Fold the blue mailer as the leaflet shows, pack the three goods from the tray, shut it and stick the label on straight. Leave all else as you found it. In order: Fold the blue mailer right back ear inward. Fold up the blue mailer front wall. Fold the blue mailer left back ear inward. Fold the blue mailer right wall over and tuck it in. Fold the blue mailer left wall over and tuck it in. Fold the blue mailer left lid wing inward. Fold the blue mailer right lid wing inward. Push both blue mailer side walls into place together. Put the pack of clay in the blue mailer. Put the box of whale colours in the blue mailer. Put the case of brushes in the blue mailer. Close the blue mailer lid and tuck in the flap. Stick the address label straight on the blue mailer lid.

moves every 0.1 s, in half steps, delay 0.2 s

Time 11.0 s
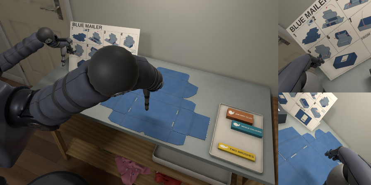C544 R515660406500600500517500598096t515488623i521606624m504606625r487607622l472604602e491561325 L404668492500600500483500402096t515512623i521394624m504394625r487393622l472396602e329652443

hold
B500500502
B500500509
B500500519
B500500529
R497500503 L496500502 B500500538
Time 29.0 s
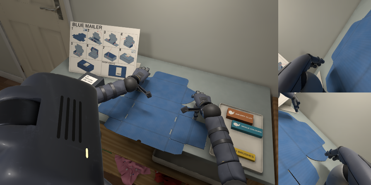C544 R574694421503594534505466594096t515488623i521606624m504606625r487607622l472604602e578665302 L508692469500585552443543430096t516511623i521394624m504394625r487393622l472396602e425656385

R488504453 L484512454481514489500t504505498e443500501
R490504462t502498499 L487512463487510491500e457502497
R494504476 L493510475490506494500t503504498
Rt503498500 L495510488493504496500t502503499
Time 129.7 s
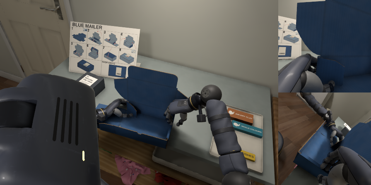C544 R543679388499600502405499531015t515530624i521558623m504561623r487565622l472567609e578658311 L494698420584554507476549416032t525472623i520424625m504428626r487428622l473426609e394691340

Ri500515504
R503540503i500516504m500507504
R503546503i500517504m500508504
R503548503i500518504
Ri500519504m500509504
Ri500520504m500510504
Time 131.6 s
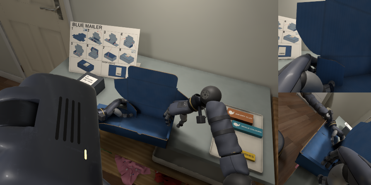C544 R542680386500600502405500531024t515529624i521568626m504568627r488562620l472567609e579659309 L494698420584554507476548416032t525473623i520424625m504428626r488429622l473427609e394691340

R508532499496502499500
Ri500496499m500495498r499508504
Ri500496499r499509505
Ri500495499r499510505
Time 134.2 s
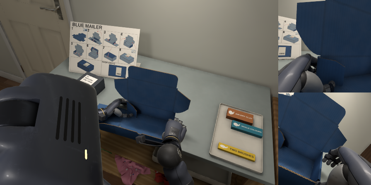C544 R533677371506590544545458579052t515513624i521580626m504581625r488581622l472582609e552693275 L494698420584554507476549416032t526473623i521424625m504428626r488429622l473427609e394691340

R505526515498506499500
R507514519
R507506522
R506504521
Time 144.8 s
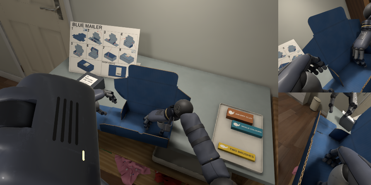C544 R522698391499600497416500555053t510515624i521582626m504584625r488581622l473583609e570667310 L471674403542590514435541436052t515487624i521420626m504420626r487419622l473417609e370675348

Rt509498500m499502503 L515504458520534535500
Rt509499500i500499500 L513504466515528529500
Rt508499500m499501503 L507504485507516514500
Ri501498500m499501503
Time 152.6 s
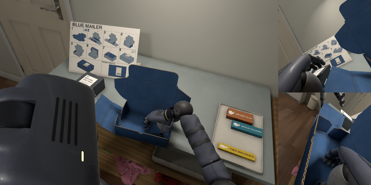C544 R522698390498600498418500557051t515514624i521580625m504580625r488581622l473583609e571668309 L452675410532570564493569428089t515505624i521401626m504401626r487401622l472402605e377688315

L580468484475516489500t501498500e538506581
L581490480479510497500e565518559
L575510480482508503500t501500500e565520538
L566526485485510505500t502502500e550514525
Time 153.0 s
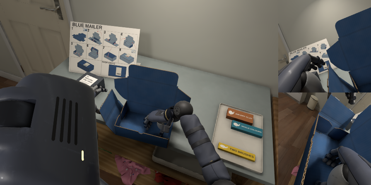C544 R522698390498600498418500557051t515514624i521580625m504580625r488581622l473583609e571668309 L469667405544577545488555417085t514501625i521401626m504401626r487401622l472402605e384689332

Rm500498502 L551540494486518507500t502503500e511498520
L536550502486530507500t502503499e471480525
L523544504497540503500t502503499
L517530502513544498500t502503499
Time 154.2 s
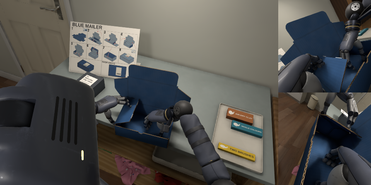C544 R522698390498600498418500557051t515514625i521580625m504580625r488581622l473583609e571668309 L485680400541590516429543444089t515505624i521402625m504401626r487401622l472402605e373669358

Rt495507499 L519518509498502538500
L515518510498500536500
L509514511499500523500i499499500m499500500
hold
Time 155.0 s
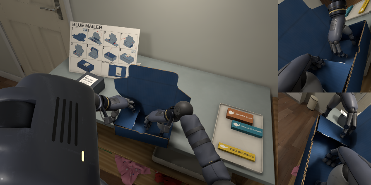C544 R522698390498600498418499557051t515514624i521580625m504580625r488581622l473583609e571668309 L487683400512598515418519447088t515505624i521402626m504401625r487401622l472402605e386668370

Rm500501502 L502508510499506502500t500489500i500509500m500510500r500509500l500509504
R508548497491500498500m500501503 L502508513499514502500t500487500i500511500m500512500r500511500l500511504
Rt496506500 L502508513497518500500t500498500i500510499m500512500r500510499l500511502
Rm500501503 L502506513498522499500t500504500i500510499m500512500r500511499l500512501
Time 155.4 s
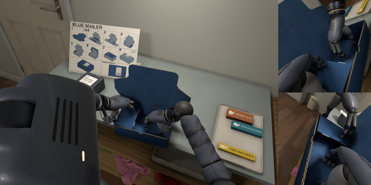C544 R522698390498600498418499557051t515514624i521580625m504580625r488581622l473583609e571668309 L487684401512598515415518451076t515498624i521409626m504406625r487408622l472409609e385666370

L504506514497528500500i500511500m500512500r500512500l500511500
L505508512495532503500i500513500m501512500r500512500l500511500
Rm500502503 L506510511492534503500i500512500m501512500r500512500l500504500
Rt496505500 L505510512493536505500i500505500m500512500r500505500l500504500
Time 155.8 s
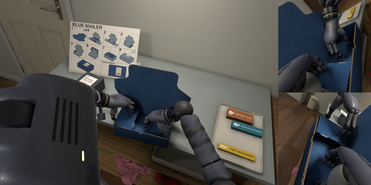C544 R522698390498600498418499557051t515514624i521580625m504580625r488581622l473583609e571668309 L487684402515598511407518468067t515502624i521423625m504418625r487422622l473424610e383663372

L506512511493538508500i500505500m500507500r500505500l500503500
L508514509492540512500t500493501i500501500m500500499r500503500
L512516505494552516500t501487501i500504499m500500499
Rt497505500 L516520500497566519500t501490501m500499500
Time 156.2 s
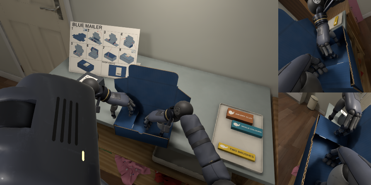C544 R522698390498600498418500557051t515514624i521580625m504580625r488581622l473583609e571668309 L488685403511599502401511499056t515499625i521430625m504426625r487429621l473428609e386659377

Rm500503503 L510524501498554517500t500494500
Rt497504500 L503528503499526513500i500502500m500501500l500502500
L498532506501506508500
R507548495m499503503 L498534506502500507500
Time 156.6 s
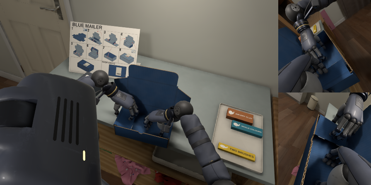C544 R522698390498600498418500557051t515514624i521580625m504580625r488581622l473583609e571668309 L489688402501600500405501530047t515491625i521432624m504426625r487430621l473429609e396657382

L498532509502498507500t500495499i500505500m500505500l500505500
L498530509500498506500
Rt497503500 L498526509500500506500t500494499i500506500m500505500l500505500
Lt500494500i500506500m500506500l500506500
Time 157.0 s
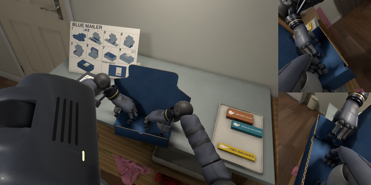C544 R522698390498600498418500557051t515514624i521580625m504580625r488581622l473583609e571668309 L488693402498600501404498529039t515487624i521436625m504429625r487430621l473433610e396658381

Lt500495500i500506500
Rt498503500 Lt500495500i500506500m500505500l500505500
R503504505500500500500t498502500 Lt500493499i500507499m500505500r500501500l500505500
Lt500491499i500508499m500505500l500505500
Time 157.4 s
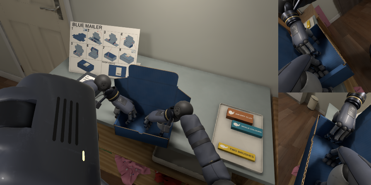C544 R522698390498600498418500557051t515514624i521580625m504580625r488581622l473583609e571668309 L487694402496600501405496530030t515483624i521440625m504435625r487430621l473439610e396658381

Rt500499500m500504502 Lt500489498i500508498m500505499l500504500
Rt502498500m500502500 Lt500487498i499508498m500505499r501501500l500503500
Rt502497500 Lt501485497i499509497m500504499l500503500
R503514500m500501500 L500504500t501491499i499507498m500502500r500501500
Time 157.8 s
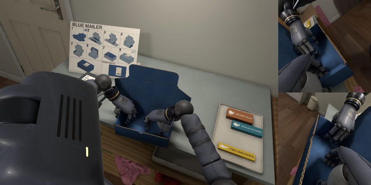C544 R522697391498600499417499556050t514515624i521580625m504581627r488581622l473583609e571668309 L487695403496600501405496530024t515481624i521443626m504441624r487431621l473445610e396658381

R505524497498502496500 L498506499t501494500i500506499m500500501
R508530494498502493500 L497510497500500503500t501495500i500505499
L494512498t501496500
Rm500499501 L494512500t501497500
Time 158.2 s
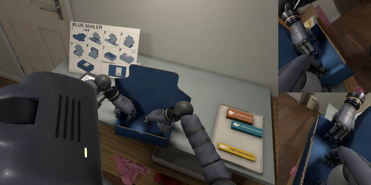C544 R522698391499600500418499557052t515514624i521580625m504582626r488581622l473583609e571668308 L487695403496600502405496529024t515481625i521443626m504442625r487432621l473447610e396658381

Lt502498500
L494512500i500505499
Rt500497501m499498501
Rm499497501 Lt501499500
Lt501491498i499509497m500502499
Rm499496501 L493512502t502477494i499516493m501505497r500502500
Rt501496501 L490510502t503472492i498519492m501507497r500503499
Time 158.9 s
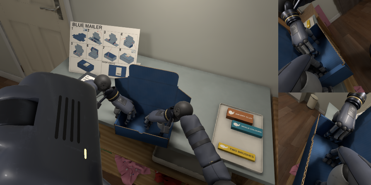C544 R522698391500600500418500557052t515515624i521580625m504583625r488581622l473583609e571668308 L487695403496600502405496529025t515481625i521442627m504441625r487432621l473447610e396658381

Rm499496501 L487510502i498520492m501507497
R508530497m499495501 L486510504i498521491m500508496r500503499l500502499
L486510507t504475492i501523490m500509496
Rt501495500m500495500 L488508508t505476492l502503499
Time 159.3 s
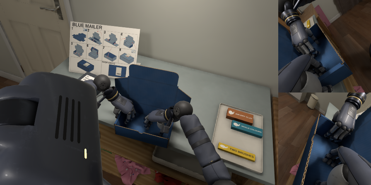C544 R522698391500600500417500557051t515515625i521580625m504582626r488581622l473583609e571668309 L486695403496600501405496530020t514476624i518442626m504441625r487435620l472446610e395658381

Rm500495500 L491506508
Rm500495500 L493504505t506476492i502522491m501509498r501501500l501501500
Li502523491l499501500
Lt505476491i501525489m501510497r500501500
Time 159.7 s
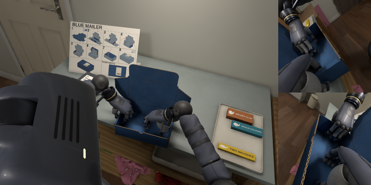C544 R522698391500600500417500556052t515513624i521580625m504581625r488581622l473583609e571668309 L484695403496600501405496530005t514468622i517449624m504447622r487436620l473448609e394658380

Lt505475490r500501500l499502499
Lt505473489i498525487m500510495r500502500
Lt505472488i497525487
hold
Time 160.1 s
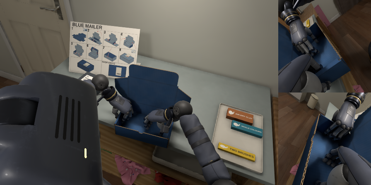C544 R522698391500600500418500557052t515514624i521580625m504581625r488581622l473583609e571668309 L484695403496600501405496530004t515468623i521450626m505449624r488438620l472449609e394658380

Lt505471487i497526486r500502500l501501500
Rt501495500
Rm500495500 L496508502
Rm500495501 L497514503
L497518503r500502500
Ri501500501 L497522503
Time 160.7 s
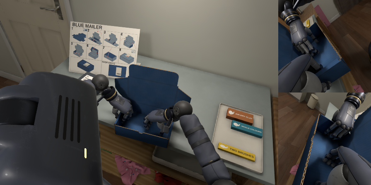C544 R522698391500600500417500557052t515513624i521580625m504581625r488581622l473583609e571668309 L484695403496600501405496530004t515468623i521450626m504449624r488441620l473449609e394658380

L496526502
L496528502r500502500l500501500
L495530503t504469486i497522489m501507496
hold
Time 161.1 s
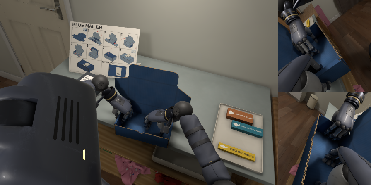C544 R522698391499600501418499557052t515513624i521580626m504580625r488581622l473583609e571668308 L484695403496600502405496530003t515468623i521451625m504450624r488443620l473450609e394658380

Rt501495501 Lr500502500l500501500
hold
hold
L496536502r500502499l501502499
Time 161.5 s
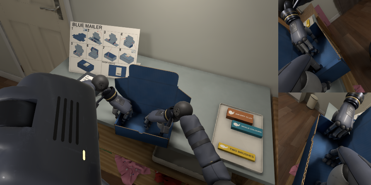C544 R522698391499600501418499557052t515514624i521580626m504581626r488581622l473583609e571668308 L484695404496600502405496530003t516468623i521450625m505449624r488445620l472450609e394658380

L496540502
L496544502
Ri500500499m500495500 L496546502
L495546503
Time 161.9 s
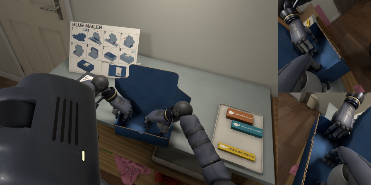C544 R522698391500600501418499557052t515514624i521580626m504581626r488581622l473583609e571668308 L485696404497600503405496529003t516468622i521451625m505450623r488447619l473450609e394658380

L495546503
hold
Rt502493501i500500501m500495500
L495544503t502476492i498516493m500505498l500501500
Rt502493500 L495534503t501491498i499506498m500502499l500501500
Rt503492500 L495522506t500501500i500499500m500499500r500499500l500499500
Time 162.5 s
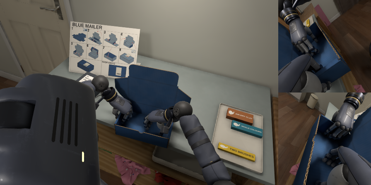C544 R522698391500600500418500557051t514515625i521581625m503580625r488581622l473583609e571668309 L485696404497600503405496529003t515469622i521451625m505450623r488447619l473450609e394658380

Rm501496500 L495516506t501502500i501498501m500498500r500498500l500498500
Ri499500500m501497500 L496508505t500503499i500497500m500497500r500496500l499497500
L496500505t500504499i501493501m500496500r500495500l500497500
Rm500499500 L497496503t500505501i500490498m500489501r500492501l499485500
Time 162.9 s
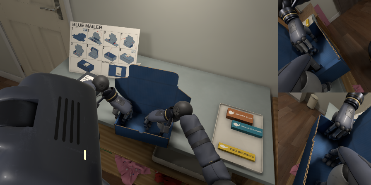C544 R522698391500600500418500557050t515514624i522580626m504578625r488581622l473583609e571668309 L484697404495600502405495530008t515471623i521449626m505448623r488445619l473449609e394658380

Rt502493500 L499490504t500502502i500483498m500487502r500493502l500487500
Ri499500500 L502480504t500498502i500483496m500491502r500495502l500489500
Rt502493500m500501500 L503456503500502497500t500496501i500490499m500497501r500497501l501495500
L503434503498502496500i500501501
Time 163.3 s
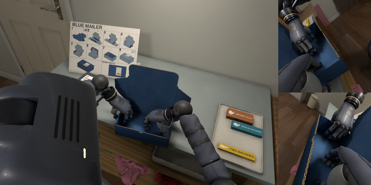C544 R522698391500600500418500557051t515513624i521580625m504578625r488581622l473583609e571668309 L483695404495600501405495530024t515475624i521437625m504436625r488437621l472436609e394657381

Rm500502500 L500424503497500495500i500505502l500499500
L500430503498500493500i500505501
L503458503498500496500
Rm500502501 L503488503
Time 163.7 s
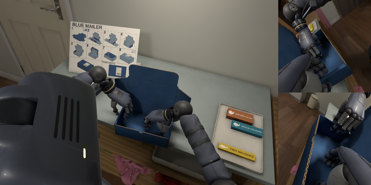C544 R522698391500600500417500557051t515514624i521580625m504578625r488581622l473583609e571668309 L483680404499600501405499530023t515472624i521434625m504435625r488435621l473433609e393652383

Rm500502501
Rt502492501m500503501
hold
hold
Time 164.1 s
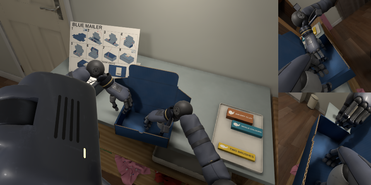C544 R522698391500600499418500557051t515514624i521581625m504579625r488581622l473583609e571668309 L483677404500600500405500530022t515471624i521435625m504435625r488435621l473433609e393652383

Rm500504501 L503502503
hold
L504502501
Rt502491500
Rm500504501
Rm499505501
L496504510
Rt502491500i500499500 L483506522
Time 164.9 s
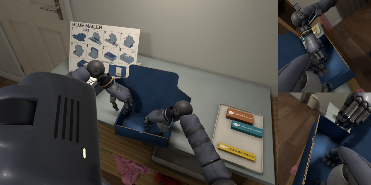C544 R522698391500600500418500557051t515514624i521581625m504579625r488581622l473583609e571668309 L483677404500600500405500530022t515471624i521435625m504435625r488435621l473433609e393652383

L481514525
L491524516
L500528506
Rm500505502 L503528503500500500500
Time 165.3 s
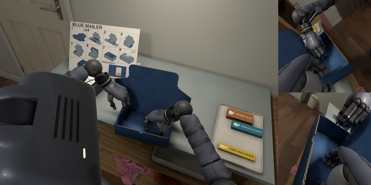C544 R522698391500600500418500557052t515513624i521580625m504580625r488581622l473583609e571668309 L480679407500600500405500530021t515471624i521435625m505436625r488435621l473433609e392652383

L500532503
L499534504m499497502
Rt500496501i500497501 L499534504i500496501m499496503
Rt500498501 Lm499495504
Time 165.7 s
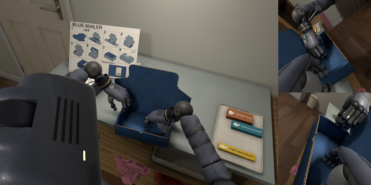C544 R522698391500600500418499557058t516508624i521582625m504581625r488581622l473583609e571668308 L481680407503600501405502530018t515471624i521439624m504439622r488435621l473433609e391653382

Rt500500501 Li500494502m499493505
Rt499500500i500496500m501502501 Lm499492505
Rt499501500 Li500493503m499491506
Rt499502500 L492516506498498506500t500509500i500488500m499479506r500490500l500491500
Rt498503500i500495500 L485488508496496505500t500515500i500486499m499472506r500488500l500485500
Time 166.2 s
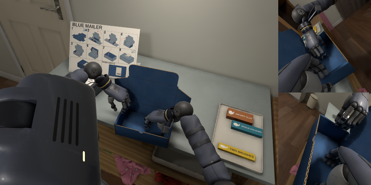C544 R522698391500600500418499557058t516509625i521582626m504582626r488581622l473583609e571668308 L481680407503600501405502530020t515471624i521434626m504440622r488435621l473433609e391653382

Ri500495499m501501501 L482474506493484502500i500489499m500469504r500487500l500486500
Rt498505499i500495499 L484472497488464495500m500483500r500492500
Rt497507499m500502501 L477478496484450491500m501502498e442492476
Rt497507499 L472484505479446487500m500509498e436492471
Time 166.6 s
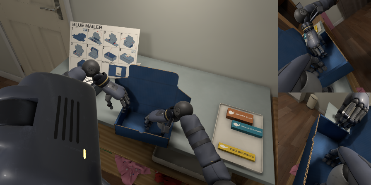C544 R522698391499600500418500557058t517508625i521580626m504581625r488581622l473583609e571668308 L478676407502600498402503522054t515485624i521420625m503411627r488422621l473419609e387652381

Rt497508500 L469486518475448483500m500509499
Rt497508500m500500502 L468486528473452479500
L467486535471454478500
Rt498507500i499499501 L466488536471454478500
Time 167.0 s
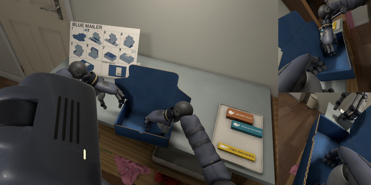C544 R522698391500600500418500557054t515511624i521579625m504582625r488581622l473583609e571668308 L472672407516597485403514482053t515486624i521420626m504418625r488420621l473417609e374651374

L464490538471454478500
Ri499501500 L466490539471454478500
Ri500502500m500500501 L472490545471452478500
Rm500499501 L481494550473452479500
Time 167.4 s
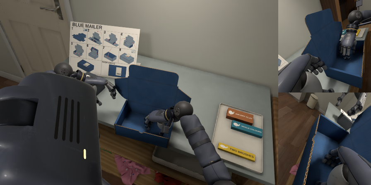C544 R522698391499600500418499557050t514515624i521577626m504581625r488581622l473583609e571668308 L465668414540588475418521446052t515487624i521420626m504419626r488420621l473417609e364649367

Rt500503500i500503500 L494498559473454479500
L508502568471454478500
Ri500503500 L520506575473454476500
Rt500502500i500503500m499498501 L525508578473454476500
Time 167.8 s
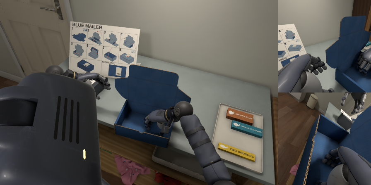C544 R522698391500600500418500557050t514515624i521578625m504582625r488581622l473583609e571668308 L463666425562575476446519418052t515487624i521420626m504419626r488420621l473417609e362650364

Rt501502500 L527508579471452478500
L528506580471452478500
Ri501502500 L523506562479464484500
Rt501501500m500498501 L512506532491482492500
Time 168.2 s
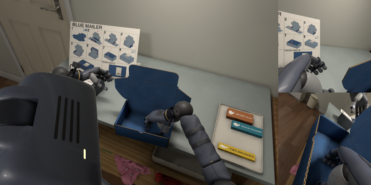C544 R522698391500600500418500557051t514515624i520580625m504581625r488581622l473583609e571668308 L468666441580558487480506402052t515486624i521420626m504419626r488420621l473417609e370655368

Rt502501501
Rm500497502
L503502503499500502500
hold
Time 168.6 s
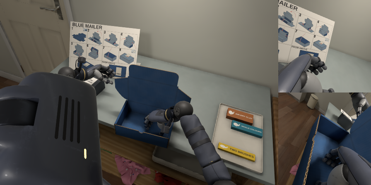C544 R522698391500600500418500557052t514514624i521581625m504581625r488581622l473583609e571668308 L470666447585552494492500400052t515486624i521420626m504419626r488420621l473417609e372657369

Rt502501500i500499500m499498501
L527504497
L566504485
L570502462
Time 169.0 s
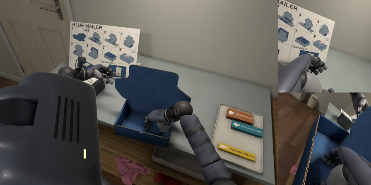C544 R522698391500600500418500557052t514514625i521581625m504580625r488581622l473583609e571668308 L470666447585553493492500400052t515486624i521420626m504419626r488420621l473417609e374657370

Rt503501500 L532502433
L502504422500502503500
L499504431500504500500t500501500e467498474
L516502448
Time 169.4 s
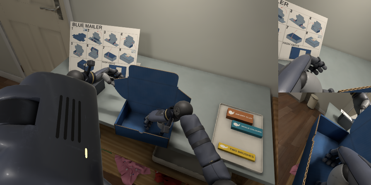C544 R522698391500600500417500556052t514514624i521581625m504580625r488581622l473583609e571668309 L480666436584553493492500400052t515486624i521420626m504419626r488420621l473417609e374661367

Rm500499501 L530500460499504502500
Rt504502501 L540498466499504502500t501504501
Ri499500501 L552500471500506500500t502506501
L558502479500508500500
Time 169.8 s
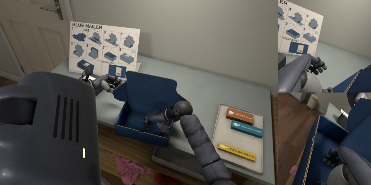C544 R522698391500600500417500556052t514513624i521580625m504580625r488581622l473583609e571668308 L482666425584554492490500401049t513483624i521420626m504419626r488420621l473417609e374663365

Rm499500501 L563502488500510500500t504507500
Ri499500500 L561504503498510499500t504505500
L556504514498508499500
L542504515499506502500t503501500
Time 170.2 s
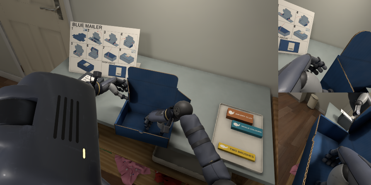C544 R522698391500600500417500556051t514514625i521581626m504580626r488581622l473583609e571668308 L494666421584553486484500401054t514489624i521420626m504419626r488420621l473417609e383666369

Rt505500500 Lt503499500
L508502507t502498500
Rm500499501 Lt502497500
Lt501496500
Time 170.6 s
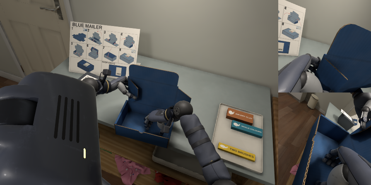C544 R522698391500600500417500556052t514514625i521581626m504581625r488581622l473583609e571668308 L500666422583553483480500402057t516491624i521420626m504419626r488420621l473417609e388666371

Ri500499500 Lt501496500
Rt505500500 L506504505500500500500t499500500i500508500m500509500r500508500l500508500
L513504509500502500500i500512500m500512500r500512500l500512500
L519504511500504500500i500512500m500513500r500512500l500511500
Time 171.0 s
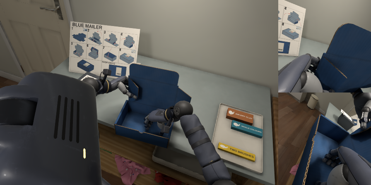C544 R522698391500600500417500556052t514514624i521581626m504580625r488581622l473583609e571668308 L500666422583553483480500402055t516489624i521420626m504419626r488420621l473418609e388666371

L519504511i500513500m500513500r500512500l500511500
Rt505500501 L516504512t501490500i500501499m500500499r500503500l500503500
L512504513
Rt506500501 L511502512t501486499i500501499m500499499r500502500l500503500
